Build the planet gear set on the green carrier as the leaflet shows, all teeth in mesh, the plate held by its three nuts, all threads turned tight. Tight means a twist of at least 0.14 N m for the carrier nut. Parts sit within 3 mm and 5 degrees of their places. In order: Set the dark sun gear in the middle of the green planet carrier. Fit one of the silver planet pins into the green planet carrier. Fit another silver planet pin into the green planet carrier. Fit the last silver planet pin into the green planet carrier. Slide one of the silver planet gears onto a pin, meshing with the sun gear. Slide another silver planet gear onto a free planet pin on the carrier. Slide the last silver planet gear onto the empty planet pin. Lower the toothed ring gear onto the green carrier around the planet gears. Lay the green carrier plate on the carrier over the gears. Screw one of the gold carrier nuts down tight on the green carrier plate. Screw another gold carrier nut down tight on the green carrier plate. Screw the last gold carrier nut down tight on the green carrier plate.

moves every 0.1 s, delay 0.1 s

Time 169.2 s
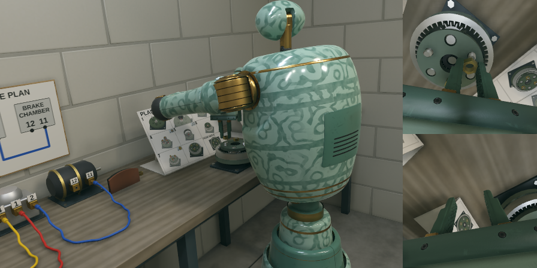C516 R541604649500600500549500413045e613555646 L515607597500600500406500533021e458560551

L499508500
L501507500
L501506499500503500500
L500504500500521500500
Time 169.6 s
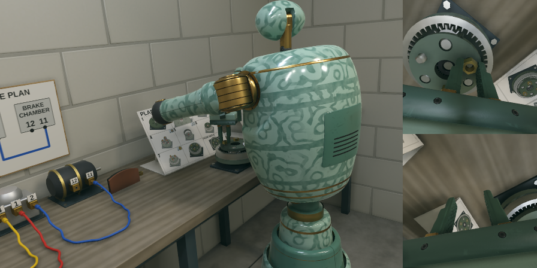C516 R541604649500600500549500413045e613555646 L514613596499600500406499533022e458563550

L500501500500540500500e504514498
L500501500500549501500
L500501500500551501500e505517498
L500501500500552501500
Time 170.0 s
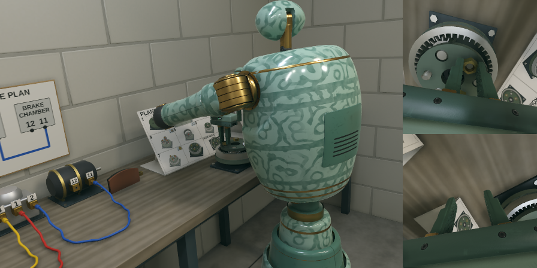C516 R541604649500600500549500413045e613555646 L514613596499600500432499573021e459567550

L500501500500551501500
L500501500500551501500e507516497
L500501500500551501500
L500501500500551501500e508517497
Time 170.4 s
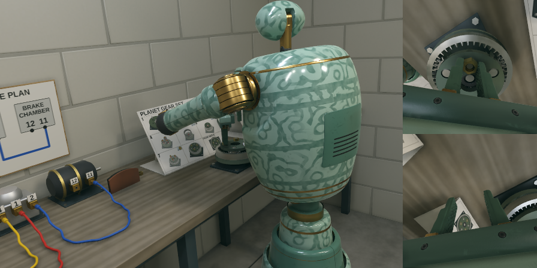C516 R541604649500600500549500413045e613555646 L514613596499600500502500600021e462574549

L500501499500551501500
L500501499500551501500e504508498
L500501499500551501500e500501500
L500501499500551501500
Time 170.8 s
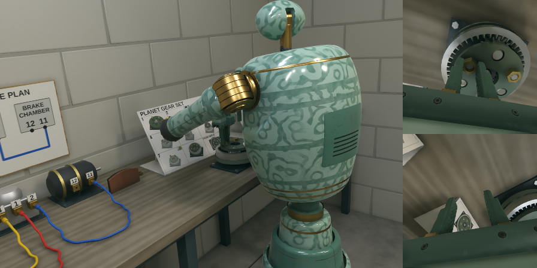C516 R541604649500600500549500413045e613555646 L514614596499600500570501571021e464579548

L500501499500551501500e500502500
L499501499500552501500e498497500
L499501499499552501500
L499501499499551501500e501501500
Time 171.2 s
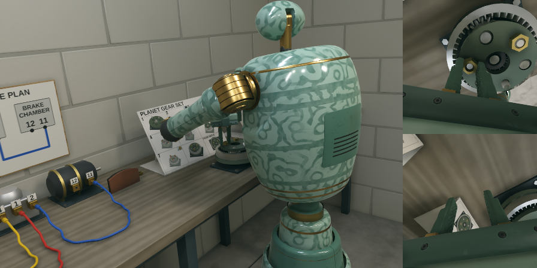C516 R541604649500600500549500413045e613555646 L514614596499600500600501503021e464579548

L499500499500552501500e499498500
L499500499500552501500
L499500499500551501500e501501500
L499500499500551501500
